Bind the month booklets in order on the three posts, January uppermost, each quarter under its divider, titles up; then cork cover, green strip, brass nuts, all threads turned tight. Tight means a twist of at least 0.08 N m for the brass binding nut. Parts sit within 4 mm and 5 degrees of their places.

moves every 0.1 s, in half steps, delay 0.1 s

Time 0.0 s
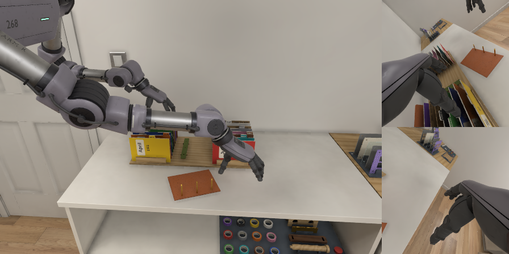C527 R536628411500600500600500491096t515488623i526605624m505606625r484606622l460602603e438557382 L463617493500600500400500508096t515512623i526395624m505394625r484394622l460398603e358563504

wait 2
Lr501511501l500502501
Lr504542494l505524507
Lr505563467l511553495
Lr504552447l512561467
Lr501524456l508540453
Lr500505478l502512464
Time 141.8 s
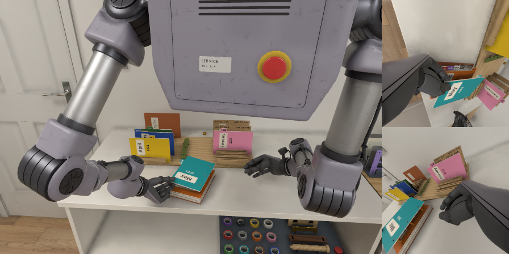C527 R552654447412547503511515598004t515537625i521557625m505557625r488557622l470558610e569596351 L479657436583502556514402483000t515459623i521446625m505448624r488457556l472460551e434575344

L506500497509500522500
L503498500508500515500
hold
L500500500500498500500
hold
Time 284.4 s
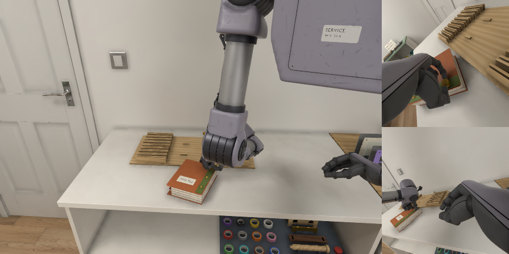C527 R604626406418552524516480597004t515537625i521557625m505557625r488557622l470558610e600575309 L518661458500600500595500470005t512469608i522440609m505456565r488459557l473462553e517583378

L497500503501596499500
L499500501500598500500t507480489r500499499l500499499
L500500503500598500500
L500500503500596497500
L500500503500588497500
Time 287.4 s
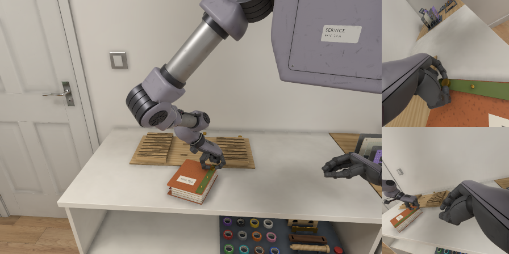C527 R604626406418552525516480597004t515537625i521557625m505557625r488557622l470558610e599575309 L519661459500600500402500482006t514469608i522440609m505455563r488457555l472459551e472564398

L500500500500524500500
L501500499500524500500
L501500499500524500500
L501500499500524500500
L500500497499524501500
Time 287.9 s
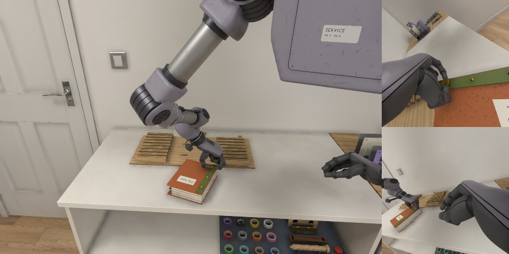C527 R604626406418552525516480597004t515537625i521557625m505557625r488557622l470558610e599575309 L519661459500600501400500503006t515469608i522440610m505455563r488457555l472459551e473565402

L500500497499524501500
L499500499500526500500t507479489i499521486
L500500500500526500500
L499500499500524500500
L499500499500516500500
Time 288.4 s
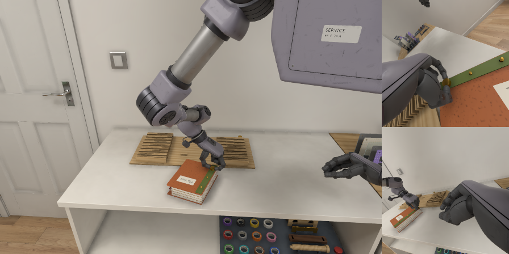C527 R604626406418552525517480597004t515537625i521557625m505557625r488557622l470558610e599575309 L520661459500600500403500526007t517469608i522440610m505455563r488457555l472459551e477567405

L499500499499510501500
L499500499499510501500
L499500499500508500500
L497500497501508501500
L497500497501510501500
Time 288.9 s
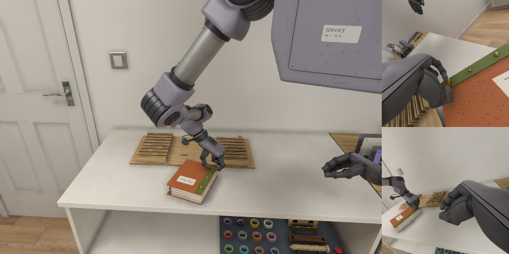C527 R604626406418552525516480597004t515537625i521557625m505557625r488557622l470558610e599575309 L520661459501600500407501537007t519470609i522440610m505455563r488457555l472459551e479569407

L499500499500516500500t502478488
L499500499500520500500
L499500499500516500500
L499500499500512500500
L499500499501510501500
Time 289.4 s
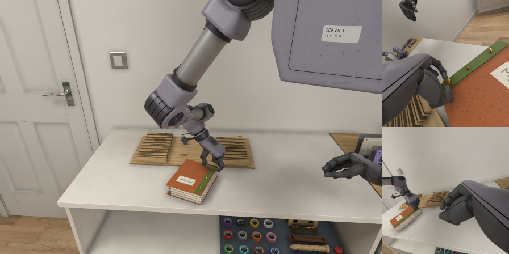C527 R604626406418552525516480597004t515537625i521557625m505557625r488557622l470558610e599575309 L520661459501600500413501549007t519470609i522440610m505455563r488457555l472459551e481570408

L499500499501508501500
L497500500500508500500t501479489
L499500499500498500500
hold
hold
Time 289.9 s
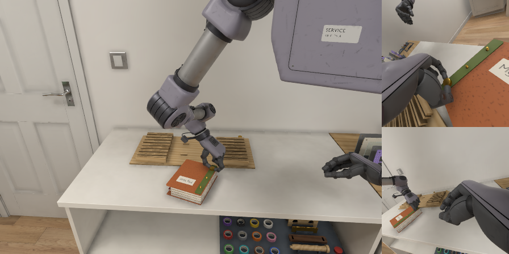C527 R604626406418552525516480597004t515537625i521557625m505557625r488557622l470558610e600575309 L520661459500600500415500553007t518470609i522440610m505455563r488457555l472459551e482571409

hold
hold
L500500500500508500500
L500500500500516500500
L500500500500512500500
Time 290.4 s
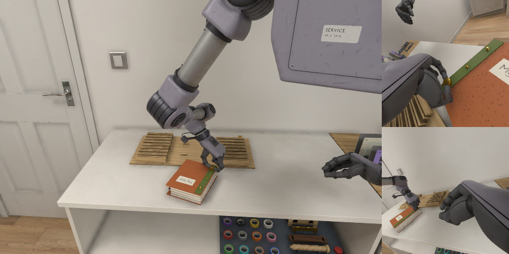C527 R604626406418552525516480597004t515537625i521557625m505557625r488557622l470558610e600575309 L520661458501600500417500556007t518470609i522440610m505455563r488457555l472459551e482571409

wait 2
Lt500489495i499512493
Lt500501500i500501500
L497498500500498500500i500499500
Lt501501500
L499492499t501501500i500499500
L500484500
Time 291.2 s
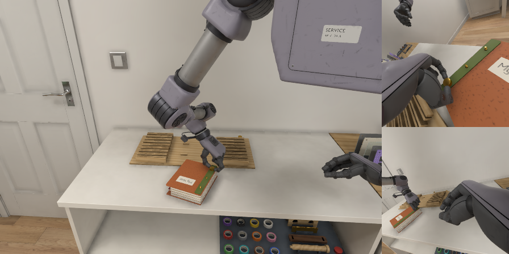C527 R604626406418552525516480597004t515537625i521557625m505557625r488557622l470558610e600575309 L520661458501600500418500557010t518471609i522438611m505455563r488457555l472459551e483571409

L499470501t500505500i500495499m500500501r500500501
L501458501t499506500i501492499m500501505r500502505l500502504
L500454500t498504500m500500506r500502507l500501504
L500456500i500497500m500500506r500502508l500501504
L500474500m500500506l500501504
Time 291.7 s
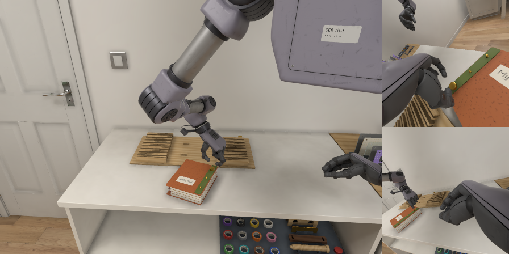C527 R604626406418552524516480597004t515537625i521557625m505557625r488557622l470558610e600575309 L520652458500600500418500557018t517477609i523431610m505456567r488459560l473461554e476566409

Lt499500500m500501505r500500504l500501504
L501500499m500501504r500500502l500501504
Ll500501502
B501501500
B506505500
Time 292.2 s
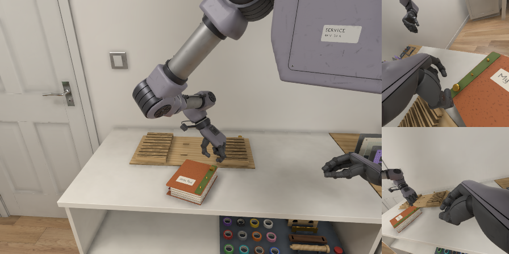C527 R604626406418552524516480597004t515537625i521557625m505557625r488557622l470558610e600575309 L520649458501600500418500557018t516477609i523431610m505457574r489460566l473462559e473564410

B515512500
B526520500
B536528499
B543534499
B547537499
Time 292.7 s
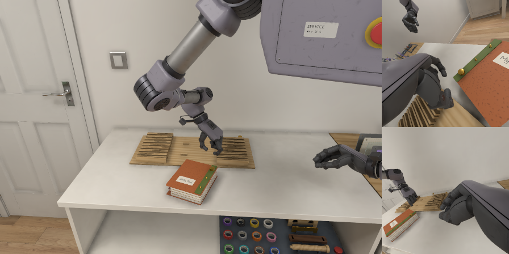C527 R601626425419552525517480597004t515537625i521557625m505557625r488557622l470558610e597575328 L517649478501600500418500558018t516477609i523431610m505457574r489460566l473463559e470564429

B547536499
B545535499
B541532500
B533526500
B523518500
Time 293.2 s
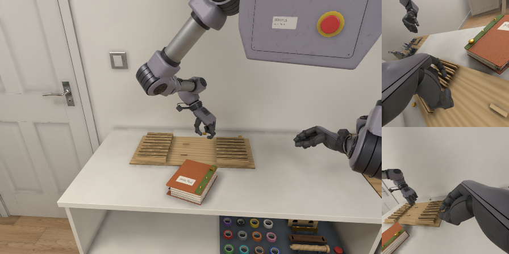C527 R597626453419552525517480597004t515537625i521557625m505557625r488557622l470558610e593575353 L513649506501600500418500558018t516477609i523431610m505457574r489460566l473463559e467564455

B512509500
hold
hold
hold
hold
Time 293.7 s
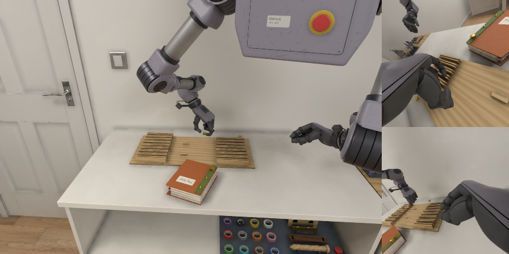C527 R597626458419552525517481597004t515537625i521557625m505557625r488557622l470558610e592575361 L513649511501600500418501558018t516477609i523431610m505457574r489460566l473463559e466564463

hold
hold
L500488503500496500500
L500476506500488500500
L501480514500472500500
L501492523500454500500
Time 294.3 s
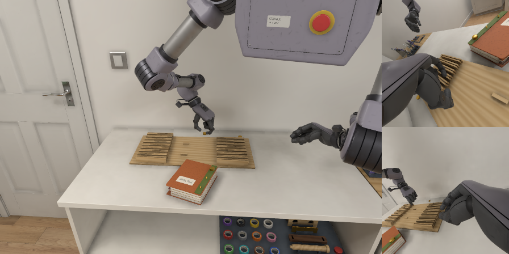C527 R597626458419552525517480597004t515537625i521557625m505557625r488557622l470558610e592575361 L513646512500600500415500552018t516477609i523431610m505457574r489460566l473463559e462560463

L501500528500442500500
L500502533500436500500
L500504533501432499500
L500504533501432499500
L501506531500434500500
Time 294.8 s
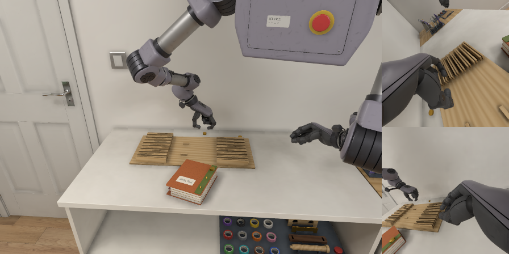C527 R597626458419552525517480597004t515537625i521557625m505557625r488557622l470558610e592575361 L513646520500600500400500498018t516477609i523431610m505457574r489460566l473463559e457554461

L503508532500432500500
L503510532501432499500
L501510534503432500500
L500510533501434501500
L501510531501432501500
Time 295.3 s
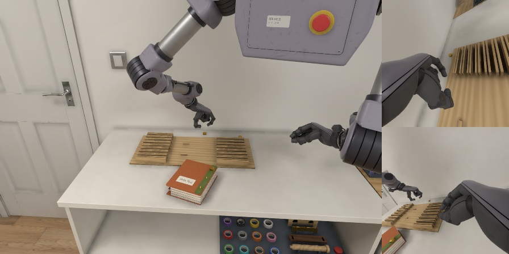C527 R596626458419552525517480597004t515537625i521557625m505557625r488557622l470558610e592575361 L513648529501600499421500439018t516477609i523431610m505457574r489460566l473463559e463562451

L503512532501432501500
L503512532501432501500
L501512531501434501500
L501514531501432501500
L503514532500430503500
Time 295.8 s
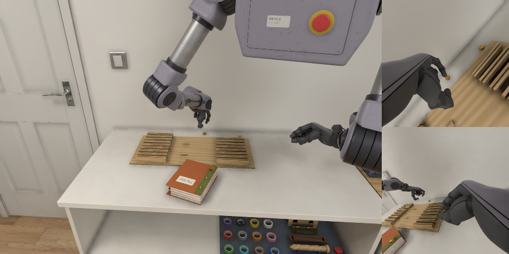C527 R596626458419552525517480597004t515537625i521557625m505557625r488557622l470558610e592575361 L513651537501600499472500404018t516477609i523431610m505457574r489460566l473463559e479574444

L503514532500432503500
L500514533501432501500
L501516531500432503500
L503516530500432503500
L503514530500432503500
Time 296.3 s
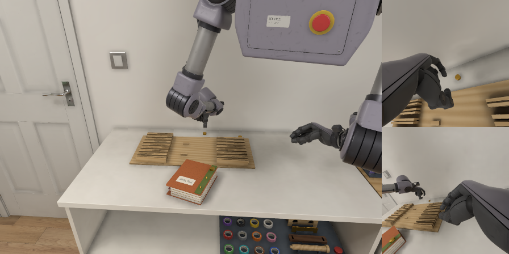C527 R596626458419552525517480597004t515537625i521557625m505557625r488557622l470558610e592575361 L513654545501600500528499404018t516477609i523431610m505457574r489460566l473463559e493581448

L500514527500438503500
L501514523500448503500
L502514515499462501500
L502514510499476501500
L502508504500490500500
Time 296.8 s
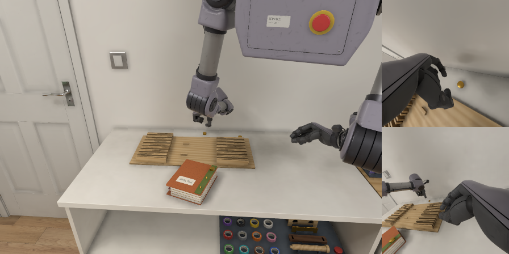C527 R597626458419552525517480597004t515537625i521557625m505557625r488557622l470558610e592575361 L514659552501600500573500432018t516477609i523431610m505457574r489460566l473463559e510585460

L500502500500496500500
L499500499
hold
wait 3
L501502499
hold
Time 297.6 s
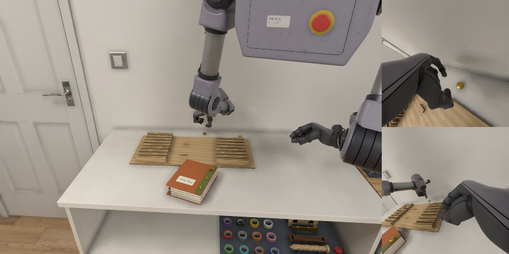C527 R597626458419552525517480597004t515537625i521557625m505557625r488557622l470558610e592575361 L513659552500600500576500435018t516477609i523431610m505457574r489460566l473463559e510585461

hold
hold
L502518507
L503536511
L505544515
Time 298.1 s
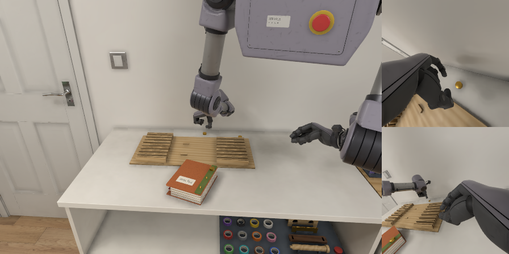C527 R597626458419552525517480597004t515537625i521557625m505557625r488557622l470558610e592575361 L514664553500600500576500435018t516477609i523431610m505457574r489460566l473463559e512585463

L505546515
L503542511
L502536504
L500526500
L500514500
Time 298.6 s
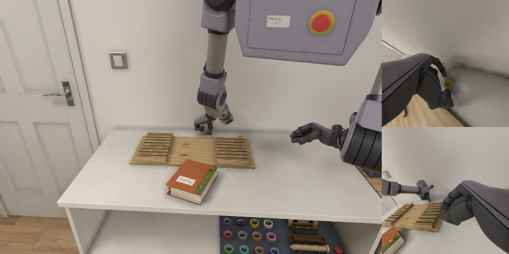C527 R597626458419552525517480597004t515537625i521557625m505557625r488557622l470558610e592575361 L515674556500600500576500435018t516477609i523431610m505457574r489460566l473463559e518584470

L500506500
L500504500
L500502500
hold
Lt500499500
hold
Lt500498500i500502500
Lt500495500i500505500
hold
Li500505500
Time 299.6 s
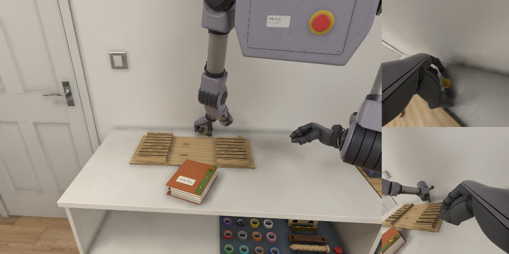C527 R597626458419552525517480597004t515537625i521557625m505557625r488557622l470558610e592575361 L515675556500600500576500435013t516474608i523434609m505457574r489460566l473463559e518584471

Li500505500
Lt500499500i500505500
Lt500498500i500502500
Lt500500499i500501499
Lt501497498i500503498m500500497r500500498l500500498
